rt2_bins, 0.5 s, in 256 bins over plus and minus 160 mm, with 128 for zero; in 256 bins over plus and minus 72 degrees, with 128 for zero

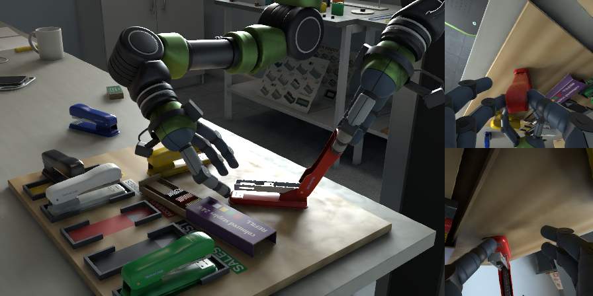R 432 -72 786, -53 37 -76, -65 -75 8, 55, tips 0 -37 146, 12 35 147, -12 35 146. L 332 79 873, 23 -32 -92, 88 47 6, 30, tips 0 17 145, 12 -41 147, -12 -18 149. Camera 873 524 1160, -54 -74 -40, -80 59 -1

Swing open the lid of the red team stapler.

0 131 125 133 128 128 128 166 128 136 128 128 121 128 128 122 128 128 128 128 128 128 128 225 128 128 128 128 128 128 128 128 128
